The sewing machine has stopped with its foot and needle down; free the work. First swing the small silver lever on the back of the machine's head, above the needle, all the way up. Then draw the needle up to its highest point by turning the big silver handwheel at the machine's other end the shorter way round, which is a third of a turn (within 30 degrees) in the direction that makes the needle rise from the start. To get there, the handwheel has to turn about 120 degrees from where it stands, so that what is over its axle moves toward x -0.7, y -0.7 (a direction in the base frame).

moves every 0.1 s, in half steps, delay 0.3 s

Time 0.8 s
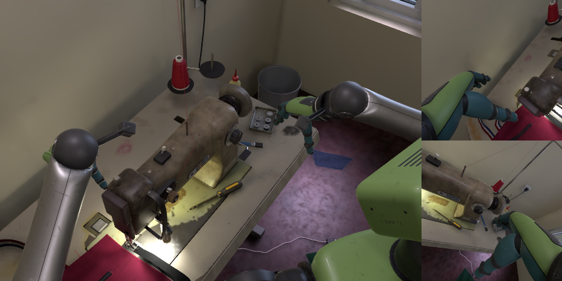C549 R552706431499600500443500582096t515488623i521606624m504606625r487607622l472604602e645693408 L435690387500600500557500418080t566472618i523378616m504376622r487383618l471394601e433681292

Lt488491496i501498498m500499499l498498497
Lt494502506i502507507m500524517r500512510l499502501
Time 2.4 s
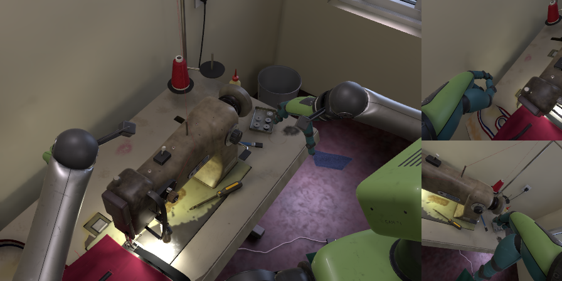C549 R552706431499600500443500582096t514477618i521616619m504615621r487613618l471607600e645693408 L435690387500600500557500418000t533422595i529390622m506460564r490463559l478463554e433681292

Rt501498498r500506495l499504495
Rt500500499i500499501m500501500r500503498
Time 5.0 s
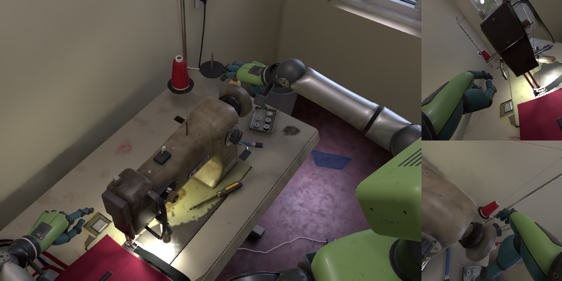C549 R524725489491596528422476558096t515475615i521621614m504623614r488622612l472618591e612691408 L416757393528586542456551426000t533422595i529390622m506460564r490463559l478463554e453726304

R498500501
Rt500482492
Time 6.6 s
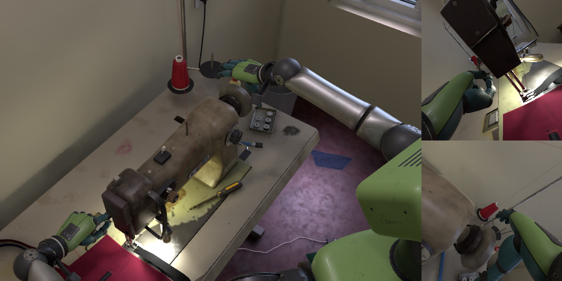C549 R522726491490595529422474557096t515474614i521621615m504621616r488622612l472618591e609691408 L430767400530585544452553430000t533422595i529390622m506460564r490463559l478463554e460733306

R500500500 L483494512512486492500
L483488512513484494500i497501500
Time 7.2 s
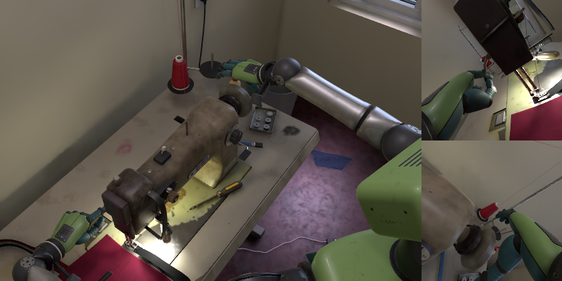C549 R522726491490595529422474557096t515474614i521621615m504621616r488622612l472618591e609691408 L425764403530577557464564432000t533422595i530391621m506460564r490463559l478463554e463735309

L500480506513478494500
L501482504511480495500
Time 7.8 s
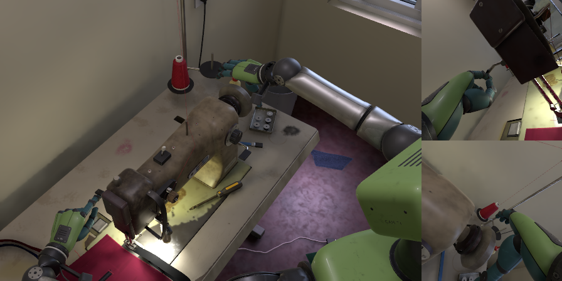C549 R522726491490595529422474557096t515474614i521621615m504621616r488622612l472618591e609691408 L423757407521565573482576437000t533422595i527390622m506460564r490463559l478463554e472741304

hold
L500498500i502497499
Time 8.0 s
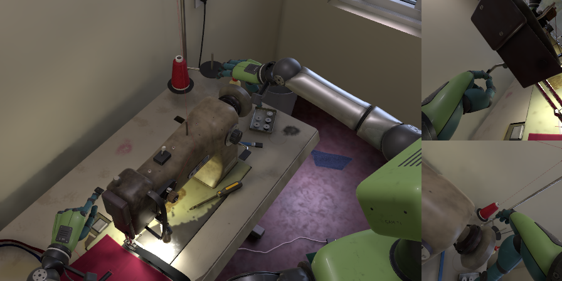C549 R522726491490595529422474557096t515474614i521621615m504621616r488622612l472618591e609691408 L424756406518564575485577438000t533422595i527391621m506460564r490463559l478463554e474742303

Li502496498
Li502496498
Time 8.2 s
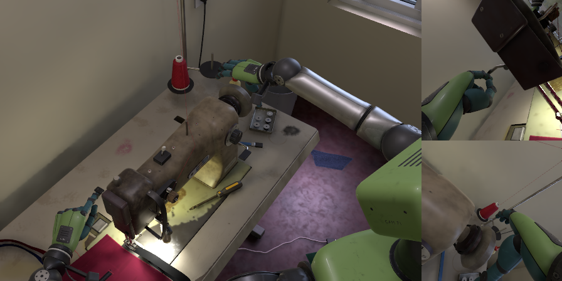C549 R522726491490595529422474557096t515474614i521621615m504621616r488622612l472618591e609691408 L424756406518563575486577438000t533422595i528393622m506460564r490463559l478463554e474742303

R498506501499500498500 L498500492i501495498
R495516504496500495500e483486499 L492500480
R493526504496500493500e474480498 L479494467i501495498
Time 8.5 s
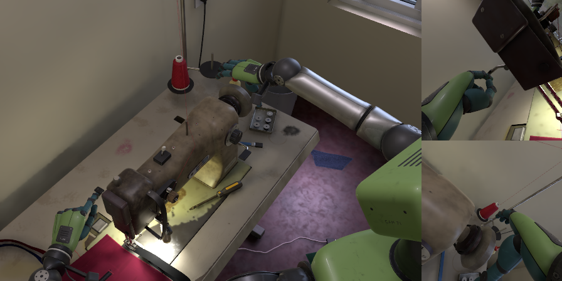C549 R522726491490595529422474557096t515474614i521621615m504621616r488622612l472618591e609691408 L424756406518563575486577438000t533422595i529393622m506460564r490463559l478463554e474742303

R494532506496500493500e469482495 L469484460i500498500
R494534506e469490493 L467470462496498501500i499501501
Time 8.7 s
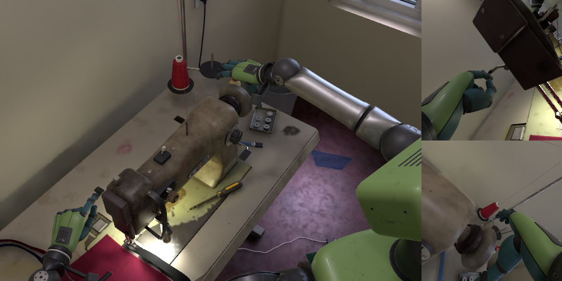C549 R522728491492596528421476557096t515474614i521621615m504621616r488622612l472618591e607689408 L423756404518563575486577438000t533422595i529389621m506460564r490463559l478463554e474742302

R497530509499500498500t500499500i500498501m500499500r500501500l500499501e470494492 L471456467490496503500i499503501
R498522507499500498500t500504503i500492505m500494504r500495504l500494506e477496493 L477444474486496502500
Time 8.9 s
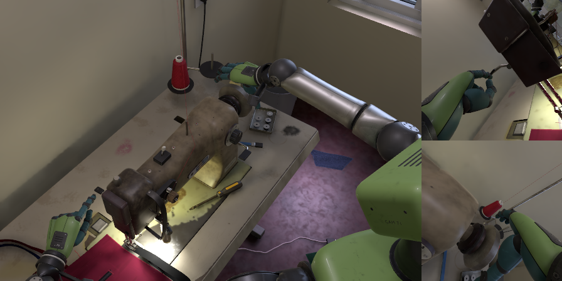C549 R521731492494596526421480558096t515474614i521621615m504621616r488622612l472618591e604687407 L420754400518563575486577438000t533422595i530387620m506460564r490463559l478463554e472741300

R499514504t500512508i500487509m500488508r500489508l500489509e486496496 L480440477482496503500
R499508503i500487508m500489508r500488508l500489509 L484444482482494503500
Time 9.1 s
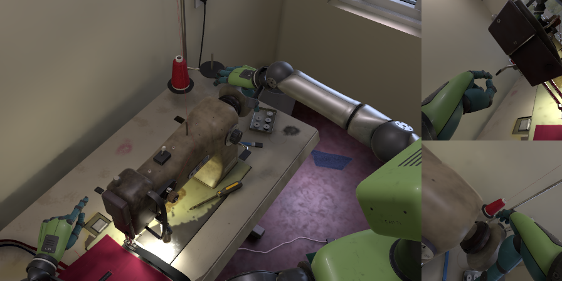C549 R520735493495596526421480558096t515473614i521621615m504621616r488622612l472618592e601687407 L416750396516566573486575435000t533422595i529389621m506460564r490463559l478463554e470739296

Rt500507503i500487506m500488505r500487506l500490507 L487448485486494502500
Rt500505502i500498501m500487502r500487503l501490506 L490458488488496502500
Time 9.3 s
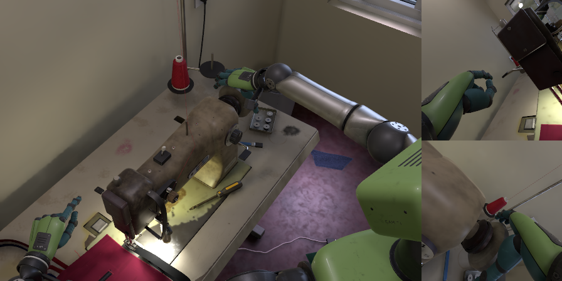C549 R520737493496597526421481558096t515478618i521614620m504615620r488617616l472612597e599686406 L414744393514571569486570430000t533422595i529390621m506460564r490463559l478463554e466736292

Rt500512504i500495502m500498500r500494501l500498501 L493472492492498502500
Rt501526506i499488504m500496501 L496484495496498501500
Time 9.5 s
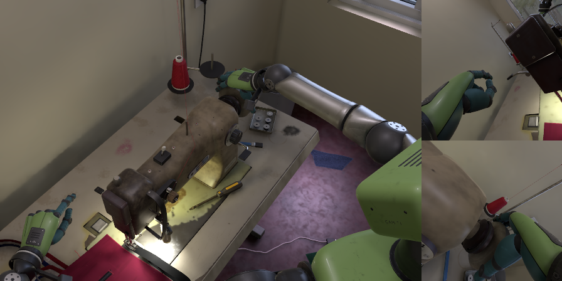C549 R520737493495596526421481558096t515484621i521609623m504609625r488609620l472604602e598686406 L413738391512575565488566426000t533422595i529390621m506460564r490463559l478463554e463733289

Rt501540505i499480505m500491501l500502499 L499494498
Rt502540504i498478505m500487501 L500498500
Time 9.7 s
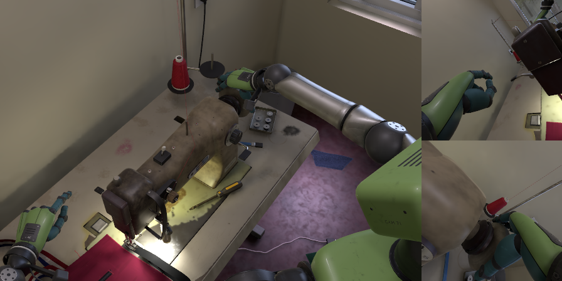C549 R520737493496596526421481558096t514484622i521609623m504608624r488602622l472600605e598686406 L412735390510577562488563424000t533422595i529390621m506460564r490463559l478463554e462731287

hold
hold
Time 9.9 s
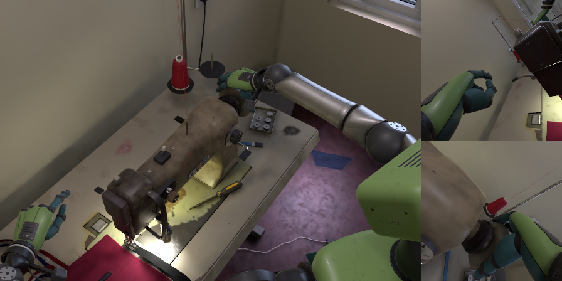C549 R520737493496597526420481558096t514488623i522608623m504609624r488603622l472600605e599686406 L412734390510578562488563423000t533422595i529390621m506460564r490463559l478463554e461731286

hold
R501502502501502502500m501486502
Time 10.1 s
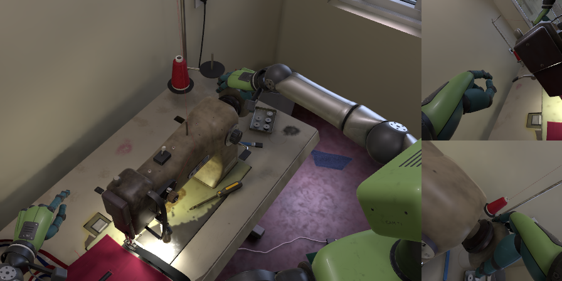C549 R520737493496597526420481557096t514488623i522607624m503609624r488603621l472601604e599686406 L412734390510578562488563423000t533422595i529390621m506460564r490463559l478463554e461731286

R503504501504502507500
R503504501511502515500e547518510
R504506501518502524500
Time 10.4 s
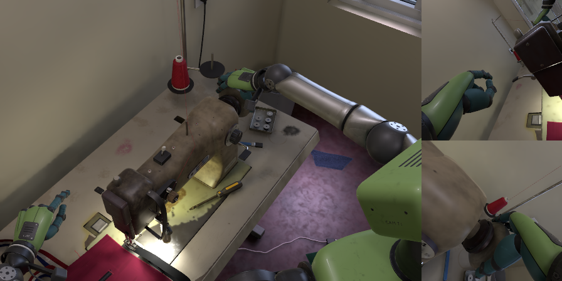C549 R520737493496597526420481557096t514488623i522607624m503609624r488603621l472601604e600686406 L412734390510578562488563423000t533422595i529390621m506460564r490463559l478463554e461731286

R506508500522502531500
R506508498523500535500t504538504i496481504m501486501
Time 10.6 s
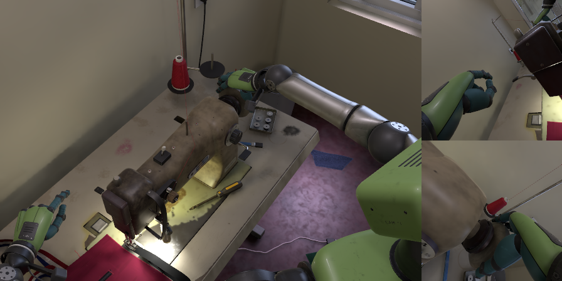C549 R520736493493596528421477557096t514489623i523607624m504609624r488603621l472601604e604688407 L412734390510578562488563423000t533422595i529390621m506460564r490463559l478463554e461731286

R506508498524500537500
R504508499524500537500
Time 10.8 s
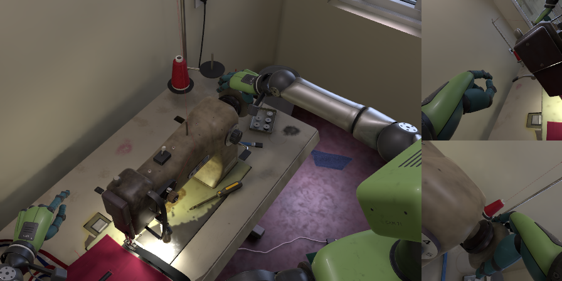C549 R521736493485593534424467555096t514488623i523606624m504609625r488603621l472601604e612692408 L412734390510578562488563423000t533422595i529390621m506460564r490463559l478463554e461731286

R502508499526500536500t506538504i495481504
R502508499526500536500
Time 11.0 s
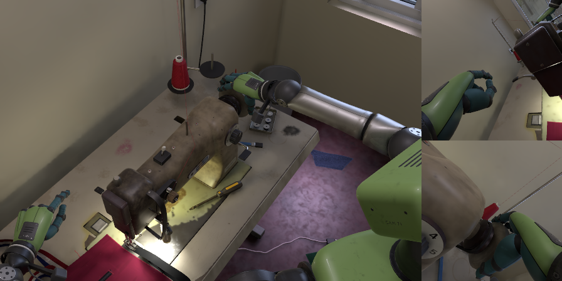C549 R521737492474587541428454552096t513488623i523606624m504609625r488603621l472601604e618698407 L412734390510578562488563423000t533422595i529390621m506460564r490463559l478463554e461731286

R502508499526500538500
R501508502526502538500
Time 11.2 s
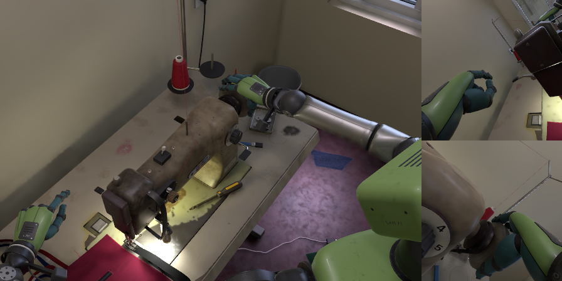C549 R521737492464580548434442548096t513488623i523606624m504609625r488603621l472601604e620706404 L412734390510578562488563423000t533422595i529390621m506460564r490463559l478463554e461731286

R501508502526502536500
R501508502526502536500t507539504
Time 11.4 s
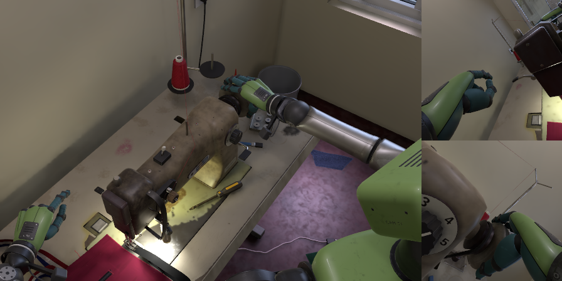C549 R522737492455571555441431542096t513488623i522605624m504609624r488603621l472601604e620715399 L412734390510578562488563423000t533422595i529390621m506460564r490463559l478463554e461731286

R499508503524502537500
R497506503520500531500
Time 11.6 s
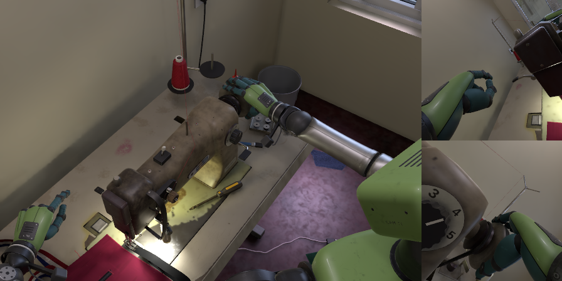C549 R522738492448560560450421536096t513487623i522605624m504608624r488603621l472601604e618720394 L412734390510578562488563423000t533422595i529390621m506460564r490463559l478463554e461731286

R497504503517500526500e451480503
R495502504513502521500e456476507
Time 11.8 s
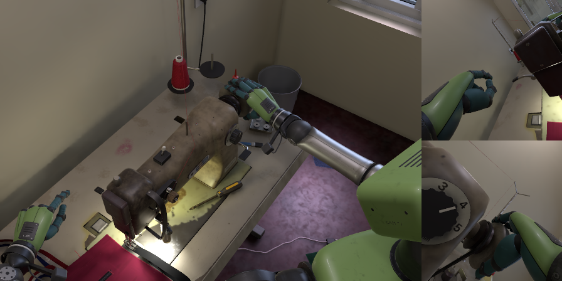C549 R522738492441548565460413528096t514487623i522605624m504608624r488603621l472601604e614723392 L412734390510578562488563423000t533422595i529390621m506460564r490463559l478463554e461731286

R495500504509502516500
hold
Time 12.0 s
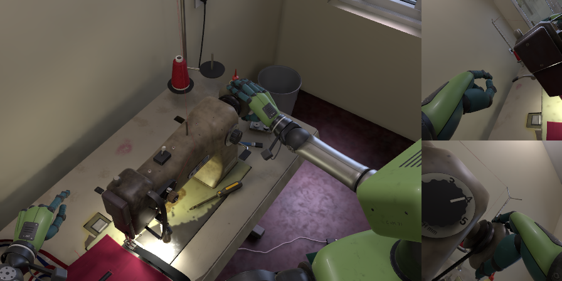C549 R523739492437538568468408522096t514488623i522606624m504609624r488603621l472601604e610721392 L412734390510578562488563423000t533422595i529390621m506460564r490463559l478463554e461731286

Rt507539504i495482503
hold
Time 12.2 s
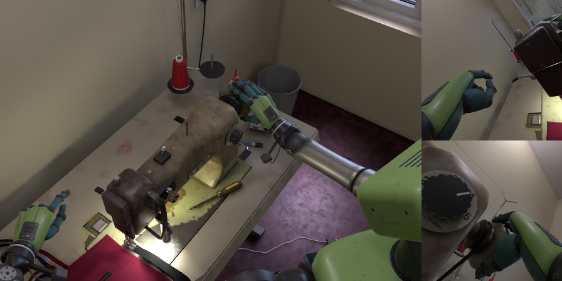C549 R523739492436532569473406518096t514488623i522606624m504609624r488603621l472601604e608720392 L412734390510578562488563423000t533422595i529390621m506460564r490463559l478463554e461731286

hold
R498502501500500500500
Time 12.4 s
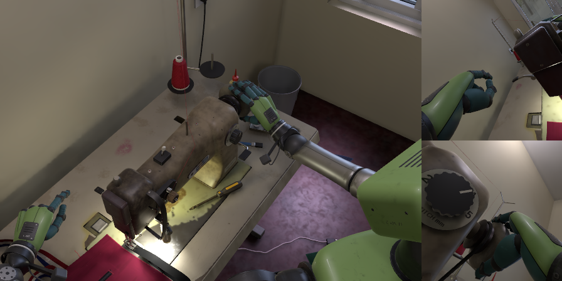C549 R523739492435531570474405517096t515488623i522606624m504609624r488603621l472601604e607720392 L412734390510578562488563423000t533422595i529390621m506460564r490463559l478463554e461731286

hold
R499500503t507537504i495481504m502485502
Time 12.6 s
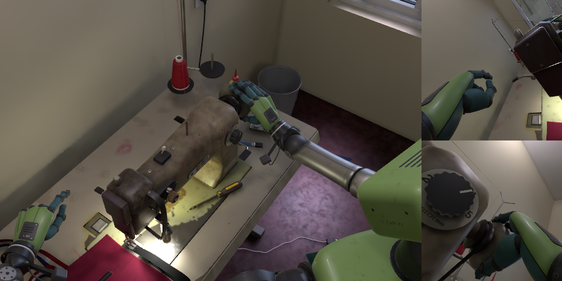C549 R523739492435531570474405517096t515488623i522606624m504609624r488603621l472601604e607720392 L412734390510578562488563423000t533422595i529390621m506460564r490463559l478463554e461731286

hold
R500500500500500500500
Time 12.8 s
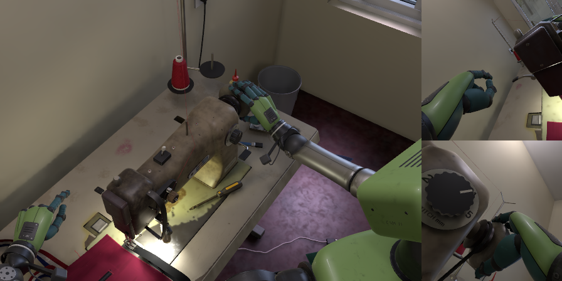C549 R523740492436532569472406517096t515489623i522607623m503610624r488603621l472601604e609720392 L412734390510578562488563423000t533422595i529390621m506460564r490463559l478463554e461731286

hold
R498500501t504535503i495479504m503483502
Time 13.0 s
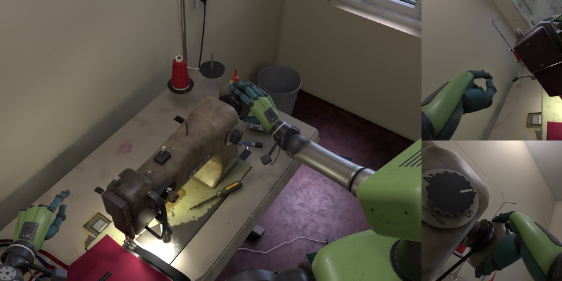C549 R523740492436532569472406517096t516489623i522607623m503610624r488603621l472601604e609720392 L412734390510578562488563423000t533422595i529390621m506460564r490463559l478463554e461731286

R498500501
hold
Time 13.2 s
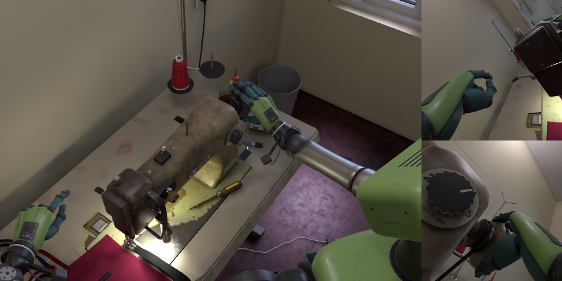C549 R523740492436533569470406517096t517490624i521608623m503611624r488603621l472601604e610721392 L412734390510578562488563423000t533422595i529390621m506460564r490463559l478463554e461731286

R500500500500500500500
Rt503534503m503482502
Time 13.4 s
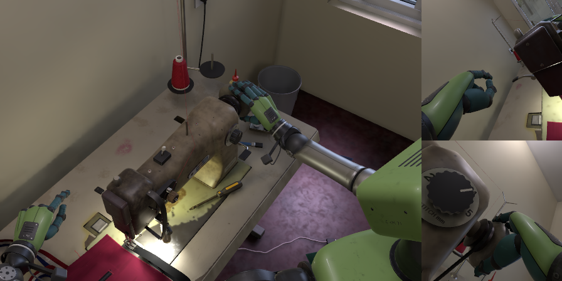C549 R523740492436533569470406517096t517490624i521608623m503610624r488603621l472601604e609720392 L412734390510578562488563423000t533422595i529390621m506460564r490463559l478463554e461731286

hold
Rt501534503i495478505m504482502
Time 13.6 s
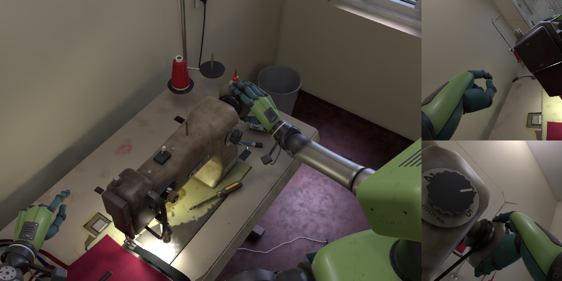C549 R523740492436533569470406517096t517490624i521608623m503610624r488603621l472601604e610721392 L412734390510578562488563423000t533422595i529390621m506460564r490463559l478463554e461731286

Rt500520504i497487504m502489502
Rt500503501i499498501m500498501
Rt501500500i500501499m500501499r500501500l500501500
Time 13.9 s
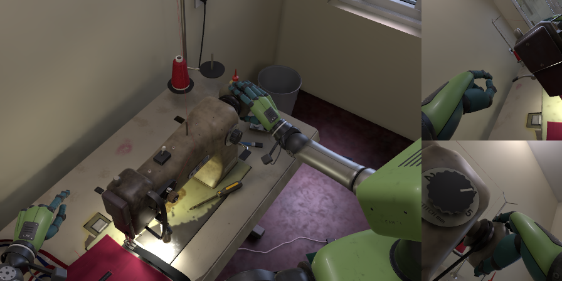C549 R523740492436533569470406517096t517490624i521608623m503610624r488603621l472601604e610721392 L412734390510578562488563423000t533422595i529390621m506460564r490463559l478463554e461731286

Rt501500500i500502499m500501499r500502500l500501499
Rt501499500i500504498m500502499r500503500l500502499
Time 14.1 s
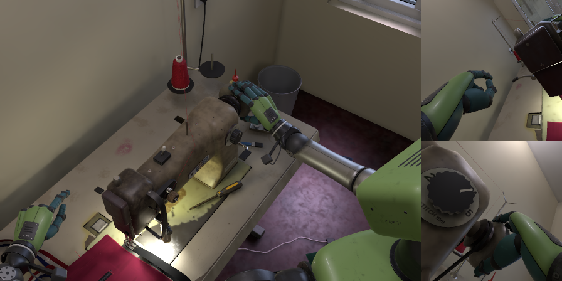C549 R523740492436533569470406517096t517489623i521609623m503611624r488603621l472601604e610721392 L412734390510578562488563423000t533422595i529390621m506460564r490463559l478463554e461731286

Rt501499500i499503498m500503499r500503500l500504498
Rt500493496i499503496m500506495r500510496l500508495
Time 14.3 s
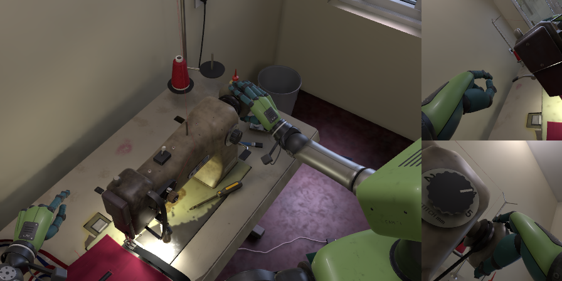C549 R523739492436533569470406517096t517488623i522610623m503612623r488604622l472601604e610721392 L412734390510578562488563423000t533422595i529390621m506460564r490463559l478463554e461731286

Rt499485491i499513489m501509493r500512493l500511492
Rt499489493i500512490m501505495r500509495
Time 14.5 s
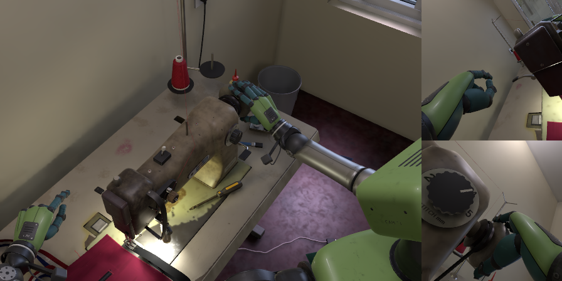C549 R523740492436533569470406517096t517487623i522611622m503613623r488606621l472603603e610721392 L412734390510578562488563423000t533422595i529390621m506460564r490463559l478463554e461731286

Rt498496497i500507496m501500500r500505497
Ri500499502l499505496
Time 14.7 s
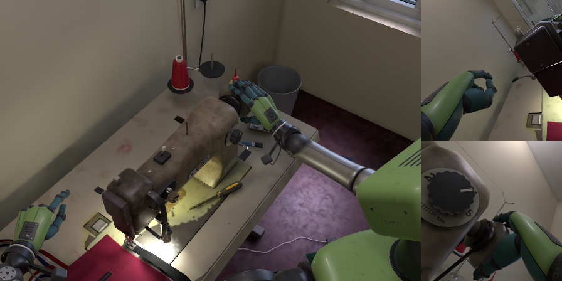C549 R523740492436533569470406517096t517480619i521614618m503618618r488614618l473608600e610721392 L412734390510578562488563423000t533422595i529390621m506460564r490463559l478463554e461731286

Ri500495504r500501499l499504497
Rl499504497
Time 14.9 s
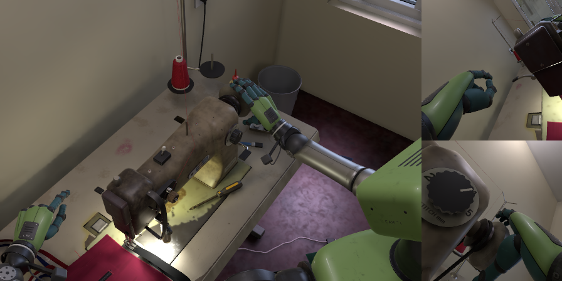C549 R523740492436533569470406517096t516475616i521623613m504620617r488618615l473611598e610721392 L412734390510578562488563423000t533422595i529390621m506460564r490463559l478463554e461731286

hold
hold
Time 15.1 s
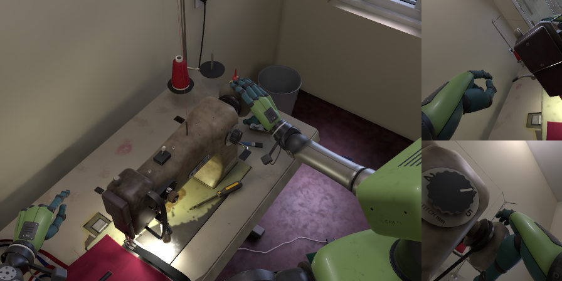C549 R523740492436533569471406517096t515476616i521620616m504619618r487618615l472613596e610721392 L412734390510578562488563423000t533422595i529390621m506460564r490463559l478463554e461731286

R496494501492502494500t500498499i500501499m500501499r500502499l500501499
R493486504481502487500l500501499
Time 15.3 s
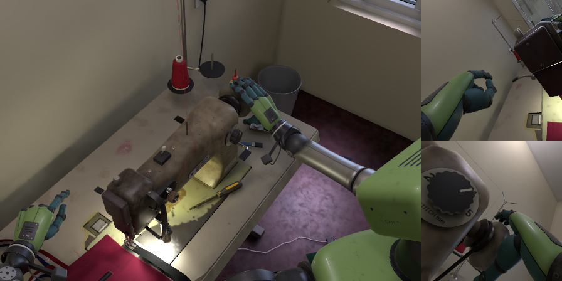C549 R523740492436533569471406517096t515476616i521618617m504618618r487619614l472615594e610721392 L412734390510578562488563423000t533422595i529390621m506460564r490463559l478463554e461731286

R495486504479502479500t500499499m500501499
R496490501479502473500
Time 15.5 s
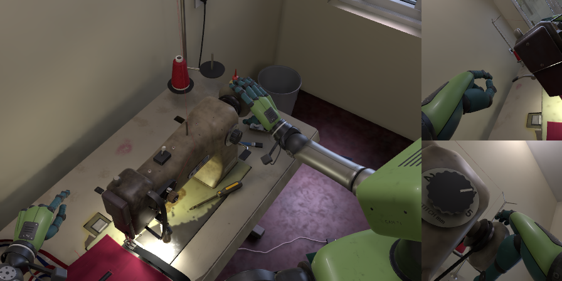C549 R523739492437536569469407520096t515475616i521618617m504619618r487619614l472616594e611721392 L412734390510578562488563423000t533422595i529390621m506460564r490463559l478463554e461731286

R496492501478500469500
R497492503478500469500
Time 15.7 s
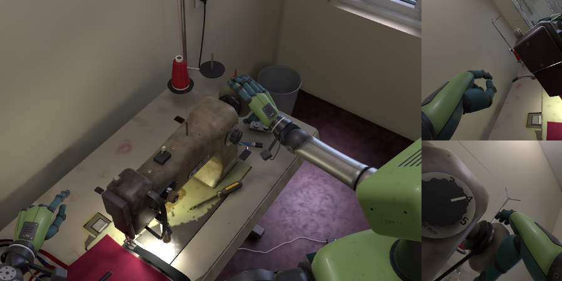C549 R522738492440546566462411527096t515474615i521619616m504619617r487620614l472615594e614721393 L412734390510578562488563423000t533422595i529390621m506460564r490463559l478463554e461731286

R497494505478500469500
R495494504478500469500
